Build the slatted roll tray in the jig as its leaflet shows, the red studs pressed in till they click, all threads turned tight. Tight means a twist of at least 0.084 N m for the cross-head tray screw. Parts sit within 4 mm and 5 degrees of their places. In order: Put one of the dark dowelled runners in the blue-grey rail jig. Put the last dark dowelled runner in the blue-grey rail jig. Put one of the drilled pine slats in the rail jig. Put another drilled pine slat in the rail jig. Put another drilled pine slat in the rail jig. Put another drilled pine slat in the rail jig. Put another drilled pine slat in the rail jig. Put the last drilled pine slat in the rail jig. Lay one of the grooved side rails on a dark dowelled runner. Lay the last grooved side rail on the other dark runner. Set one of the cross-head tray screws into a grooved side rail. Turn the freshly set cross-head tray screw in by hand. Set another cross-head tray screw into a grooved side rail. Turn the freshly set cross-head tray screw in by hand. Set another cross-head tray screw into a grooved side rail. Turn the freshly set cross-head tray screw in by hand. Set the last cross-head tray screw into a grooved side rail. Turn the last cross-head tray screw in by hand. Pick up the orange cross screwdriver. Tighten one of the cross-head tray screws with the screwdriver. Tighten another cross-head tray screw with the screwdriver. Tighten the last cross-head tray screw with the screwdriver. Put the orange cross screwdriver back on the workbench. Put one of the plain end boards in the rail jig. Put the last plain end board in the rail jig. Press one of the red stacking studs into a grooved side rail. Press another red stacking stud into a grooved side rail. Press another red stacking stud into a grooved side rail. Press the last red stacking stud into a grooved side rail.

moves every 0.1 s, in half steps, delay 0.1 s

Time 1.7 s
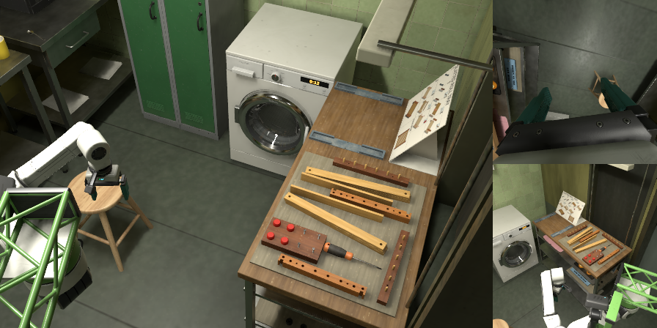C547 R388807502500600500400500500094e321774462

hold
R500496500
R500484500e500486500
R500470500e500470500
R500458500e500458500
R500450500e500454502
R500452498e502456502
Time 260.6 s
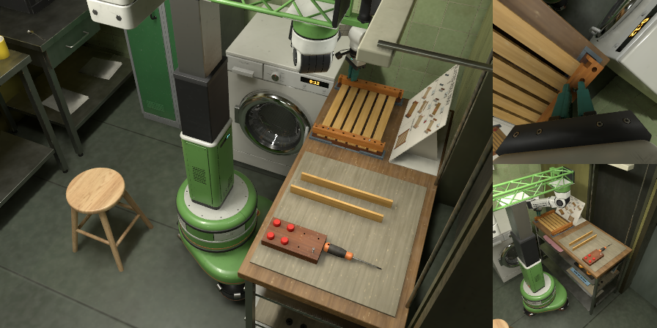C547 R622845708500600500452500587015e554757670

R499500498500388500500e500504500
R500500500500388500500
R500498500500388500500
R499500498499388498500e499506498
R500500500500388500500
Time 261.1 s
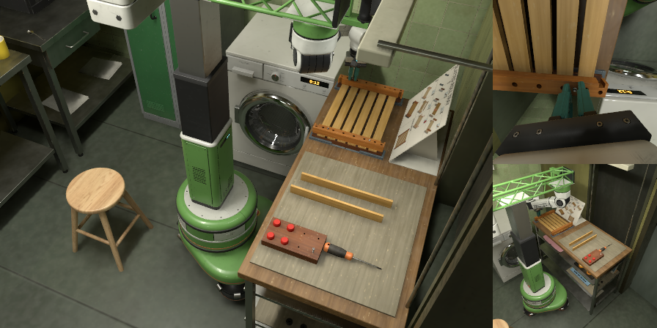C547 R622845708500600500400500504015e554759669

R500500500500388500500
R502500499500390500500e498508497
R500498500500390500500
R500498500500388500500
R499500498500388500500e496506498
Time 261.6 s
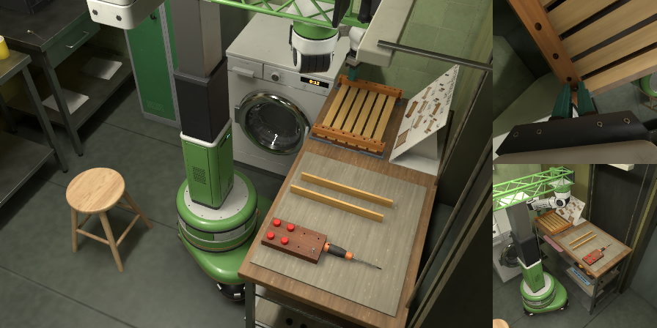C547 R622844708500600500444500417015e554761668

R498500501500388500500
R500498500500396500500
R500500500500434500500
R500500500500474500500
hold
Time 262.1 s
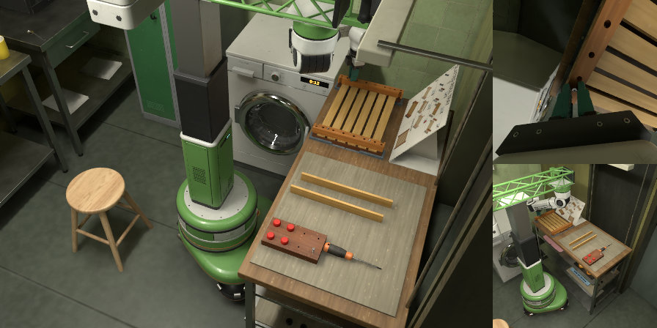C547 R622845708500600500521500402015e553763667

R499498498500500500492
hold
R500500500
hold
hold
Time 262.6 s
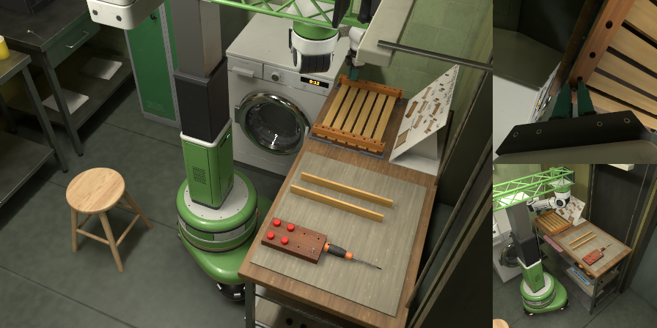C547 R622845708500600500521500402010e553763667

hold
hold
R500500500500500500497
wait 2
R500500500500546500500e502490503
R500500500500592500500
R500500500500610500500
R500500500500610500500e500488504
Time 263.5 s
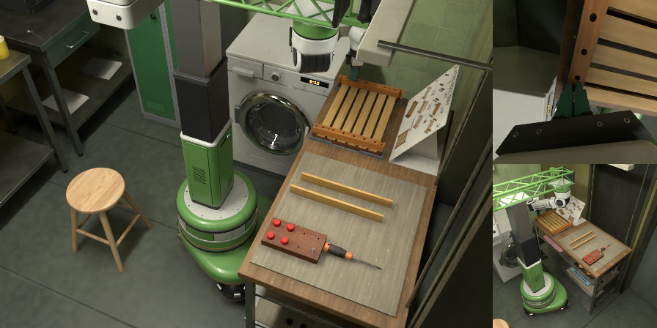C547 R622845708500600500489500401008e554762668

R500500500500612500500
R500500500500612500500
R500500500500612500500e499492503
R500500500500612500500
R500500500500612500500
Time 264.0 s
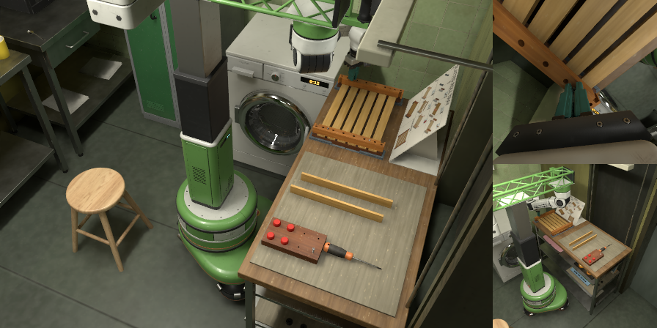C547 R622845708500600500410500457008e554760669

R500500500500612500500e498492501
R500500500500612500500
R500500500500612500500
R500500500500610500500e502492503
R500500500500610500500
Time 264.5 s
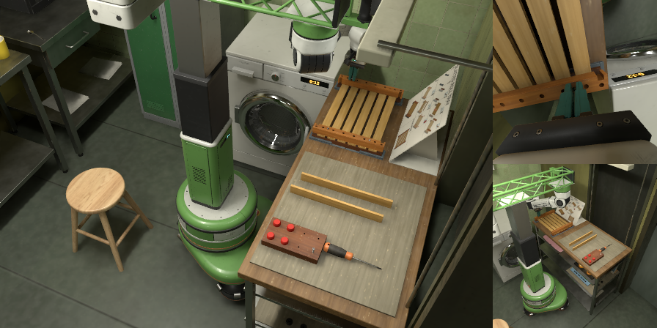C547 R622845708500600500416500554008e554758669

R501500502500612500500
R501500502500612500500e504492502
R501500502500612500500
R501500502500612500500
R501500502500612500500e503496501
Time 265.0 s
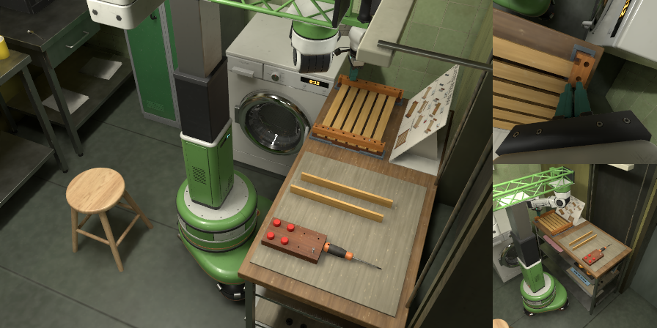C547 R622845708500600500502500600008e555756670

R501500502500612500500
R502500503500612500500
R502500503501612497500e502494503
R502500503501612497500
R501500502502612499500
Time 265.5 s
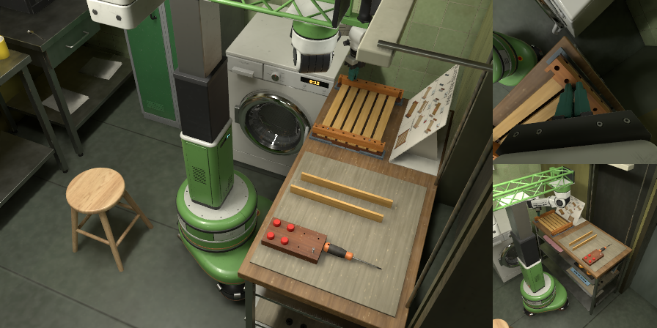C547 R622845708500600499586501550008e555756670

R502500503502612499500
R502500503500612500500e505494501
R501500502500612500500
R501500502502604499507
R501500502501566497500
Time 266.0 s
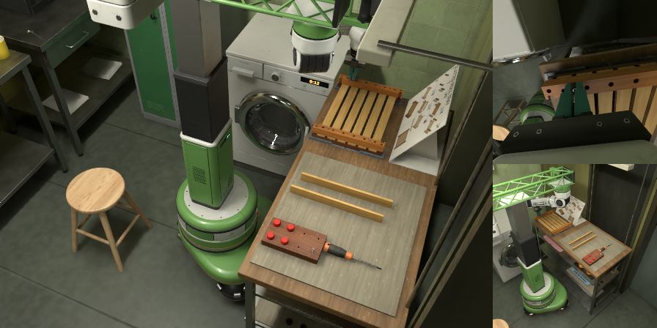C547 R622845708499600499588500453008e556755671

R501500502502526499500
hold
R500500500500500500500
hold
hold
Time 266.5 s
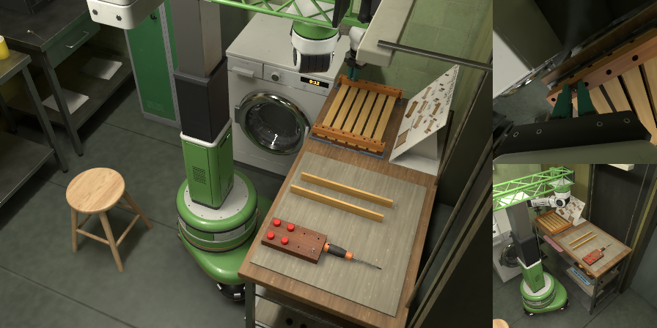C547 R622845708500600500570500429015e556755670

R500500500
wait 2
R498486497500500500505
R496474486
R486474453500496500500e458474508
R474482418500494500500e440478505
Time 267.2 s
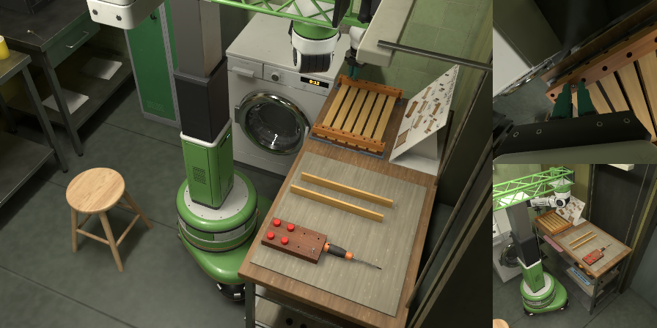C547 R622841706500600500571500429015e554753671

R468490391500492500500e433484500
R466496380500492500500e437490496
R465500374498488501500e445496493
R463500375498484501500e454500493
R466500376498480501500
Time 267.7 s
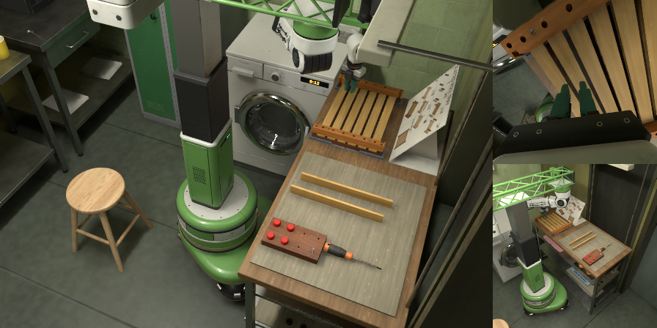C547 R613840677500600501577500436020e538749671

R466500376498478501500
R468500375498478501500
R468500375498478501500
R470500376498476501500
R470500376498476501500
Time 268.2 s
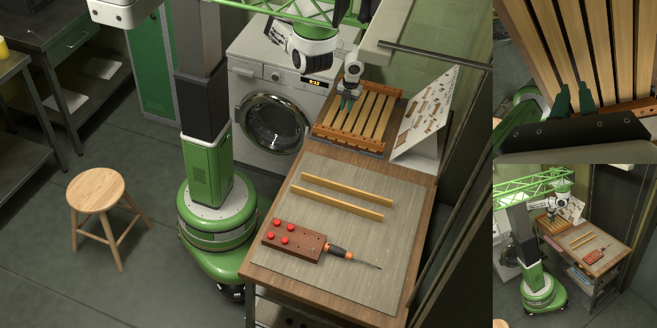C547 R604840644500600500588500452020e530753668

R472500375500476500500e502552480
R472500375500476500500e508562474
R475500375500474500500e517570469
R478498376500474500500e525578464
R477498374498474501500e533586457
